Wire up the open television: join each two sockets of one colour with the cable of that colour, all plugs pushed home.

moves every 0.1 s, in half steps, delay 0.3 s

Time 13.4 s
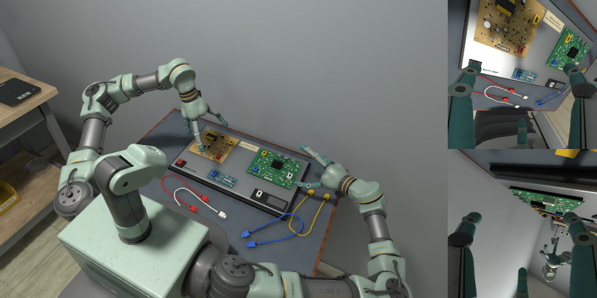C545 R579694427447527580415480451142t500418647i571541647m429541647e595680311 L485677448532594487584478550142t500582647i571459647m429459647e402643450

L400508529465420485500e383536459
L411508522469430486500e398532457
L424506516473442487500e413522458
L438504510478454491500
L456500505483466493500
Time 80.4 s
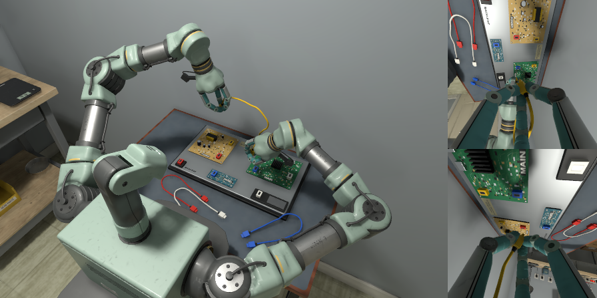C545 R526688431458579544421491439005t500486649i502506645m491505647e588655348 L500644445533594503500496600005t500514648i505494647m493494647e415615439

R450520480522460511500 L482452463495546494500
R464514487516472509500 L488464473497532495500
R478506491 L491478482499520497500
hold
L495494494500504500500
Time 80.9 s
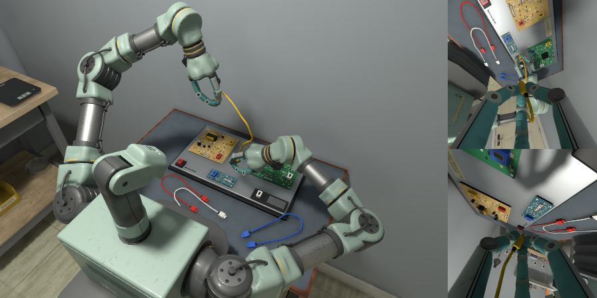C545 R513694426435567537449498414005t500486649i502506645m491505647e588669347 L496632435534593485541500591005t500514648i505494647m493494647e414610436

R496498499
L498498499
hold
Rt500495499i502501502m503498500
Rt500483497i503502503m505497500
Rt500485495i505503504m507496499
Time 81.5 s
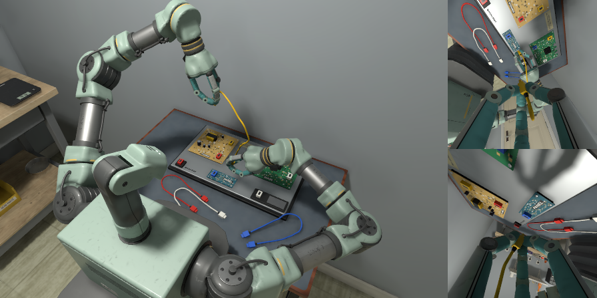C545 R511694426432564536453500412005t500486649i502506645m491505647e588672347 L495630434533593483547500589005t500514648i505494647m493494647e414609435

Rt500486493i502502501m505497498
Rt500485499i500499499m501500499
Rt500492502i499497498
Rt500498504i499496499m498502500
Rt500503502
